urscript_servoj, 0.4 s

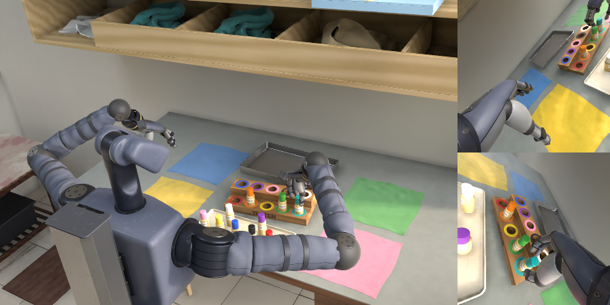R joints 69 53 -59 96 86 -68 -12, 575 -213 87, 0 1 -100, 64 77 1, 38, tips 15 21 124, 24 73 125, 6 73 125, -10 40 66, -22 39 59. L joints 91 70 -62 121 86 -83 32, 470 260 222, 0 0 -100, -94 34 0, 96, tips 15 12 123, 21 -106 124, 4 -106 125, -13 -107 122, -28 -104 102. Torso joints 572. Base. Camera -686 -818 1128, 71 48 -52, 51 -85 -10
servoj([1.1967, 0.9193, -1.0236, 1.6837, 1.5032, -1.1931, -0.2123]) # right
rq_move(155) # right
set_thumb([0.015, 0.021, 0.124]) # right
set_index([0.024, 0.073, 0.125]) # right
set_middle([0.006, 0.073, 0.125]) # right
set_ring([-0.010, 0.040, 0.066]) # right
set_little([-0.022, 0.039, 0.059]) # right
servoj([1.5897, 1.2194, -1.0834, 2.1144, 1.5024, -1.4465, 0.5547]) # left
rq_move(0) # left
set_thumb([0.015, 0.012, 0.123]) # left
set_index([0.021, -0.106, 0.124]) # left
set_middle([0.004, -0.106, 0.125]) # left
set_ring([-0.013, -0.107, 0.122]) # left
set_little([-0.028, -0.104, 0.102]) # left
set_torso([0.572])
set_base([0.000, 0.000, 0.0000])

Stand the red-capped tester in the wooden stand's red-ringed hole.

servoj([1.2284, 0.9136, -1.0136, 1.6827, 1.5118, -1.2309, -0.1950]) # right
rq_move(154) # right
set_thumb([0.015, 0.020, 0.124]) # right
set_little([-0.021, 0.039, 0.059]) # right
